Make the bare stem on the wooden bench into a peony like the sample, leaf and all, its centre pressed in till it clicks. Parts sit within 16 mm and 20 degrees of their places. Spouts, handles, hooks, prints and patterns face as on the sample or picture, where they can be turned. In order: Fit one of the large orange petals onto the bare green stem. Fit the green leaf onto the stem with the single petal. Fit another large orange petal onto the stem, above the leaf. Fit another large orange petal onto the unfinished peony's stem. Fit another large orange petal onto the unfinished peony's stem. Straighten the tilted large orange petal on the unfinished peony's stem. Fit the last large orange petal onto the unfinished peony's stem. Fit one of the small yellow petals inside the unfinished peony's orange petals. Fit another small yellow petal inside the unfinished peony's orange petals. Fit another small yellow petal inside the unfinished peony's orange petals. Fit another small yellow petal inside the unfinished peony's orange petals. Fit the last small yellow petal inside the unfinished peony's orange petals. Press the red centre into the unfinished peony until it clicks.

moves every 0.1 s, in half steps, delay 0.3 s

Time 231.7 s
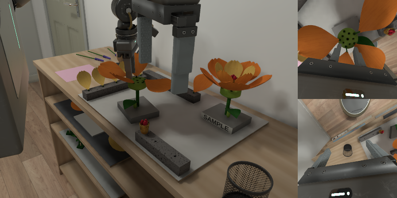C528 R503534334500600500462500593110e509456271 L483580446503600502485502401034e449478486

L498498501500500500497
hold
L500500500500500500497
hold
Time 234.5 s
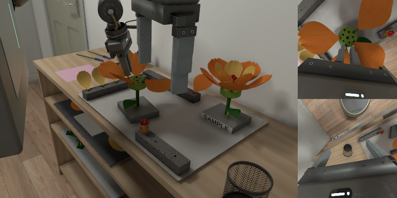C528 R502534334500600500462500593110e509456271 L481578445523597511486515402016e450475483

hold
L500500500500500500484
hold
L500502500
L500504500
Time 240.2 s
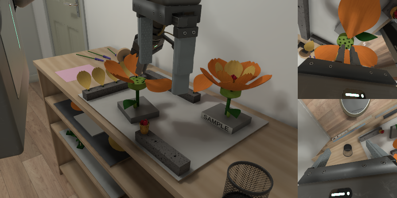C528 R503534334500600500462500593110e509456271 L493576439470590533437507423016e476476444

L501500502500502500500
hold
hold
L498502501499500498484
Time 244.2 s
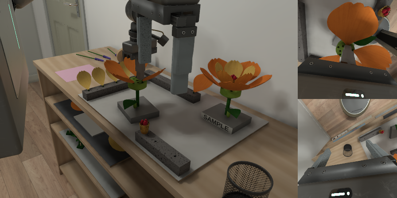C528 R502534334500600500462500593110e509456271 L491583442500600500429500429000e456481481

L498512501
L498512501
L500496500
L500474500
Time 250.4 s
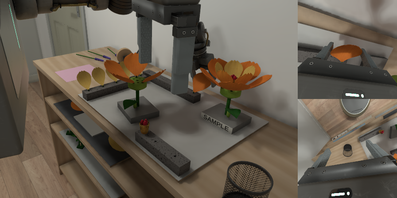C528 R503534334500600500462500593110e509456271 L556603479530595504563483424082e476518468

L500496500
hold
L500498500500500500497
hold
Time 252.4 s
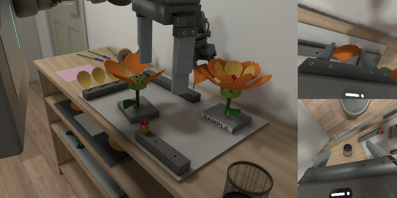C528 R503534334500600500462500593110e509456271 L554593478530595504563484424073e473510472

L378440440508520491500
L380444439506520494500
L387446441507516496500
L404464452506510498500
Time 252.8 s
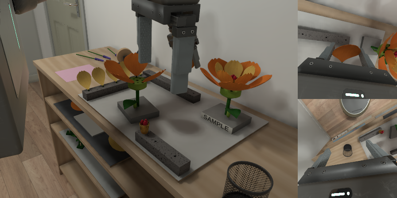C528 R502534335500600500462500593110e509456271 L531577467536593505552484416073e452495491

L427482463502506499500
L457506479
L482518491
L495520497
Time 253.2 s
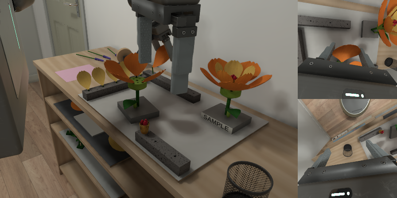C528 R502534334500600500462500593110e509456271 L511568457541591506544486411073e442489496

hold
hold
hold
hold
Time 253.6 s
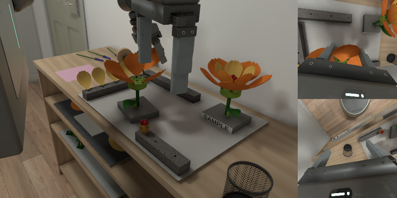C528 R503534334500600500462500593110e509456271 L507571455540591505543486411073e442491497

hold
hold
L504510501493506504500e494506506
L508518497486510509500
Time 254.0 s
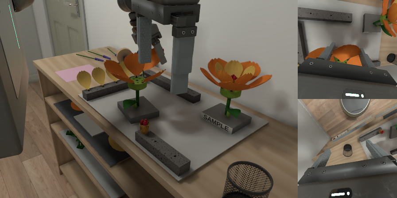C528 R502534334500600500462500593110e509456271 L507571455540591505543486411073e442491497

L506522498488508508500
L502518499
L500514500498502501500
L497510499
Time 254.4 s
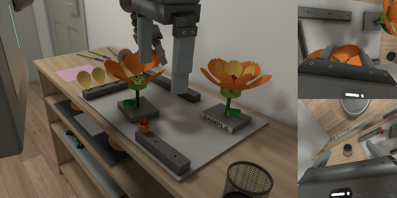C528 R502534334500600500462500593110e509456271 L508573455537593498540482410073e441493498

L497508499
hold
hold
hold
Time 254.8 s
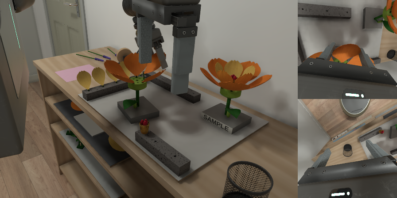C528 R503534334500600500462500593110e509456271 L508576455536593496539481410073e441495499

hold
hold
hold
hold
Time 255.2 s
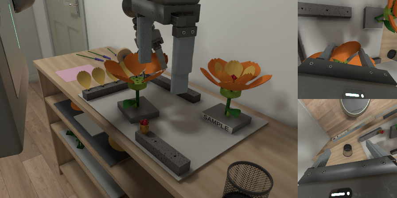C528 R502534334500600500462500593110e509456271 L508576455536593496539481410073e441495499

hold
L500500500500500500515
hold
hold
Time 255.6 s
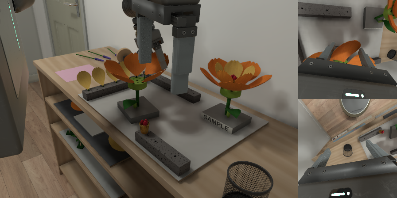C528 R502534334500600500462500593110e509456271 L508576455536593496539481410073e441495499

hold
hold
hold
L494490500500500506500
L482480498501498516500
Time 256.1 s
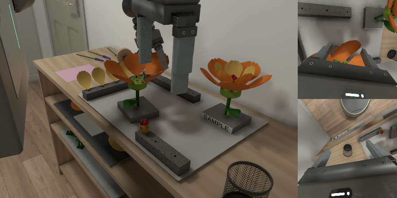C528 R502534334500600500462500593110e509456271 L508576455536593496539481410088e441495499

L462470487504496537500e533448459
L445470474506494555500e552426434
L449476473504494549500e547436438
L463486479504496532500
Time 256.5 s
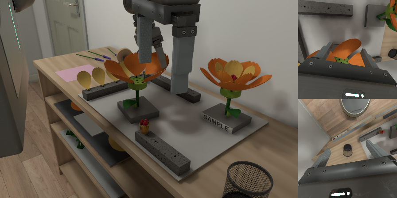C528 R502534335500600500462500593110e509456271 L505574454529596497541485410088e442493498

L480496490501498516500
hold
L496502501
hold
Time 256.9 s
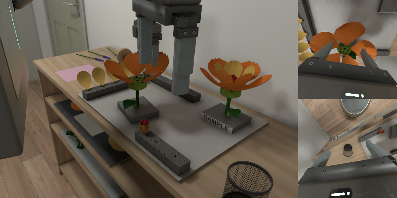C528 R503534334500600500462500593110e509456271 L497570449501600500546500411088e451481486

hold
hold
hold
L500500500
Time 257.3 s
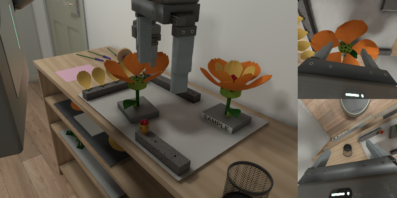C528 R502534334500600500462500593110e509456271 L496570450500600500546500411088e451482486

L500500500
hold
hold
L501504496502500499460
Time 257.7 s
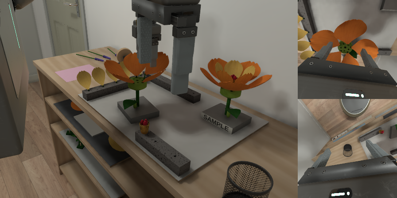C528 R502534334500600500462500593110e509456271 L496570450500600500546500411088e451482486

L498508494503498501460
L498512494506490504460e516490480
L497516492509484508460e525482466
L497518491513478508460e535486459
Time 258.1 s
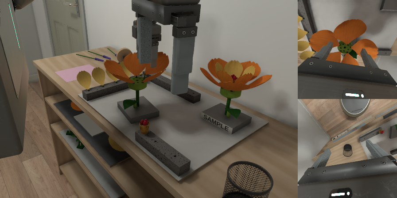C528 R502534334500600500462500593110e509456271 L496571449500600501546501411081e452482486

L494520489518476509460
L497520491518474509462
L496520493515476508500e537502458
L496520493510484505500e526500466
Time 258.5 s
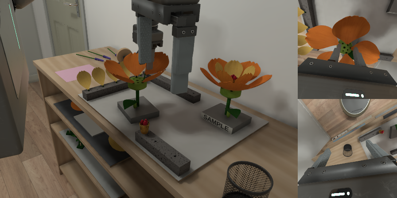C528 R503534334500600500462500593110e509456271 L495574447494599508558511419023e458480478

L496518495508490504500
L497516497
L498512501
L499508503
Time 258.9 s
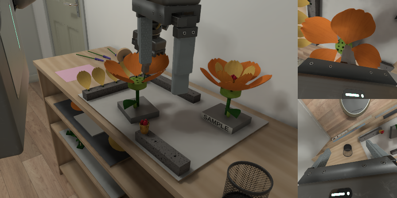C528 R503534334500600500462500593110e509456271 L495578446488598516566520428000e464480472

L499506503499502498500
L497504503494510496500
L495502504487518494500
L494504506482526491500
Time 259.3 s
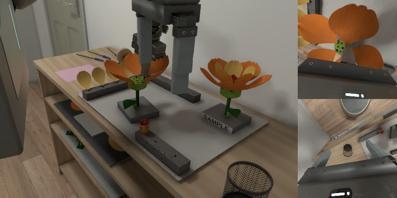C528 R503534334500600500462500593110e509456271 L495580446488598516567520428000e464482472

L494504506480528490500
L494504506482528489500
L497504505484522491500
L499504503492514494500
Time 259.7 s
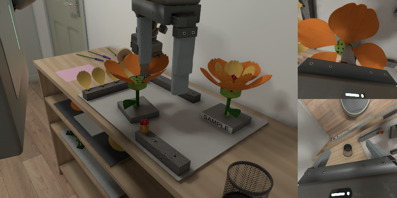C528 R502534334500600500462500593110e509456271 L494580447495600507556509417000e458483480

hold
hold
hold
hold
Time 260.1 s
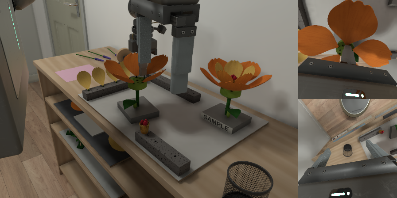C528 R502534334500600500462500593110e509456271 L493581448500600501547501412000e454484485

hold
L498506501498500501500
L498510501
L500514500
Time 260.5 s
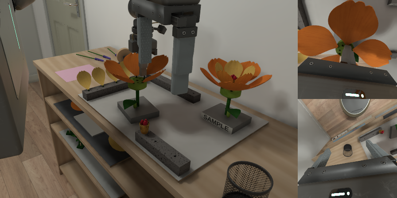C528 R502534334500600500462500593110e509456271 L493581447500600501547501412000e454484485

L500514500
L500514500
L498514501
L498514501
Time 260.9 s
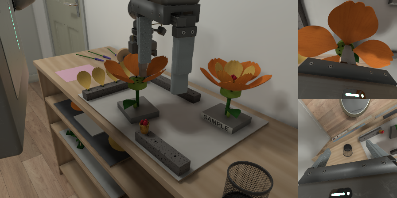C528 R502534334500600500462500593110e509456271 L493582447500600500547500411000e454485486

L498512501
L499512503
L499510503
L499490503
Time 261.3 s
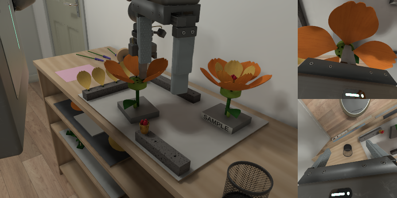C528 R502534334500600500462500593110e509456271 L493584447500600500547500411000e454486486

L501468502
L500448500
L499446498e485460492
L497464499
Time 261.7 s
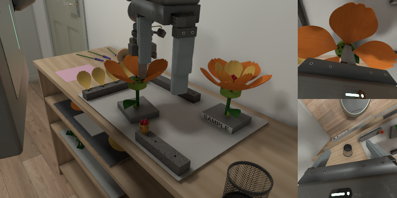C528 R503534334500600500462500593110e509456271 L493582448500600500547500412000e453485486

hold
L500500500
hold
hold
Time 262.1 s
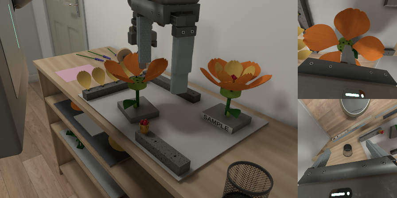C528 R502534334500600500462500593110e509456271 L493574447500600500547500412000e451480485

hold
hold
L498498501
hold
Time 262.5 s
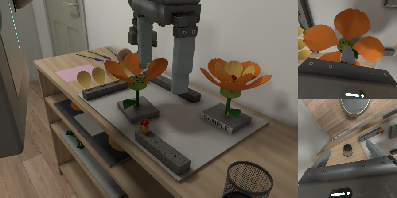C528 R503534334500600500462500593110e509456271 L493575447500600500547500412000e451480485

hold
hold
hold
L500488500500502500540
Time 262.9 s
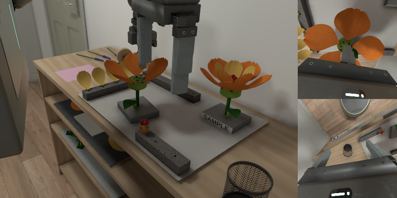C528 R503534334500600500462500593110e509456271 L493574448500600500547500412000e451480485

L499474504500502500540
L496460520500502500540
L494456544499508498540
L491468579497526497540
L488484608495546497533
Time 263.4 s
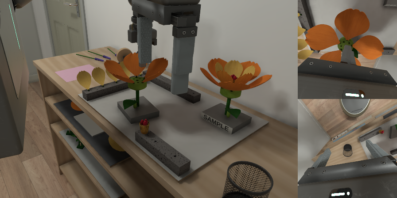C528 R503534334500600500462500593110e509456271 L493572448500600500546500411003e450478485

L484496623492564496500e426510550
L487500625492576494500e430508543
L486502621493582492500e438522542
L485500619492582490500e447528537
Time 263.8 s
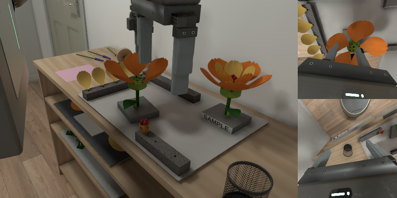C528 R502534334500600500462500593110e509456271 L491566464501600497526497403065e436477494

L484500617494582489500
L487502618494582487500e471522520
L488510620495582485500e485528518
L488522614495580485500e498532513
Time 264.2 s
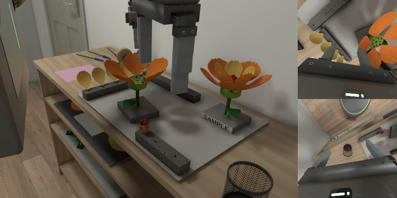C528 R502534334500600500462500593110e509456271 L488566489503599490472491404065e425481501

L488544601497578484500e510540511
L492564583499574484500e519554513
L494584553499558485500e518564515
L498590524499540490500e515558512
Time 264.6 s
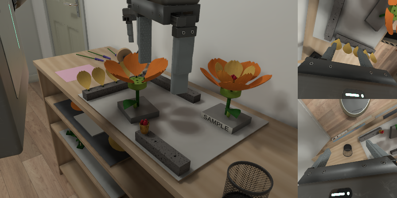C528 R502534334500600500462500593110e509456271 L486568509506598484430492429065e423485504

L499572504501520496500
L500546500501508497500
L501520497
L499508498
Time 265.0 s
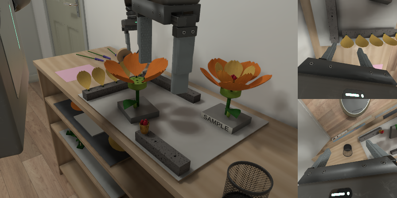C528 R503534335500600500462500593110e509456271 L485585521507597479407499464065e427498506

hold
hold
hold
hold
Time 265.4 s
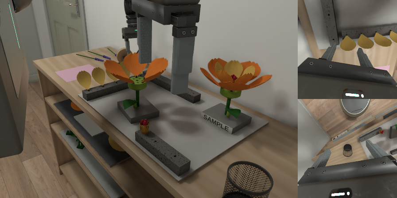C528 R502534334500600500462500593110e509456271 L485589521507598479406500466065e427500507

hold
L500498500
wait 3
L502506499
L501512497
L503520497500502500500
L504524499
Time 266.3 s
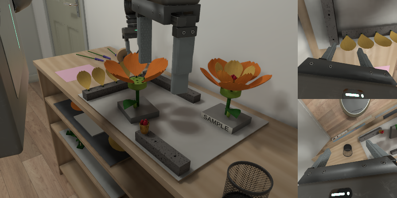C528 R502534334500600500462500593110e509456271 L485589521508598479406500466065e427500507

L509520508
L514510516
L515502518
L511500515
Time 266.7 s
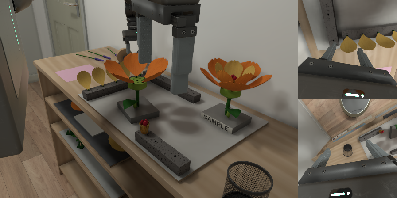C528 R502534334500600500462500593110e509456271 L485593521507598479406500467065e429502506

L503496508
L494494500
L489494497
L486496496
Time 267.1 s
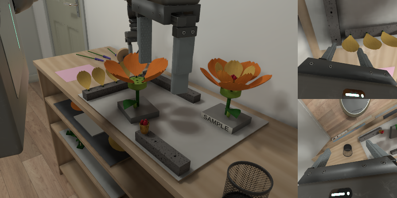C528 R503534334500600500462500593110e509456271 L488594524507598479406500467065e433503505

hold
hold
hold
L497504497500496500500
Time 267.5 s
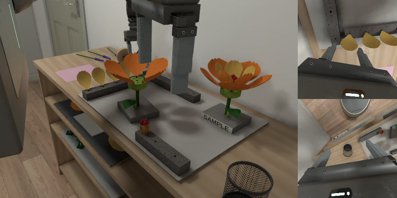C528 R502534334500600500462500593110e509456271 L486593524507598479406500467065e430502506

L496512495500492500500
L496524495500492500500
L500532494500494500500
L502530493
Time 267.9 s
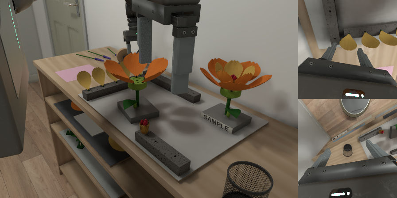C528 R503534334500600500462500593110e509456271 L486593523508598479406500465065e429503507

L503522495
hold
hold
L499500498
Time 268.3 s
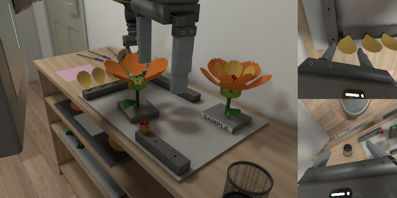C528 R502534334500600500462500593110e509456271 L485599522508598480408500462065e429506507

hold
hold
hold
L500500500500500500497
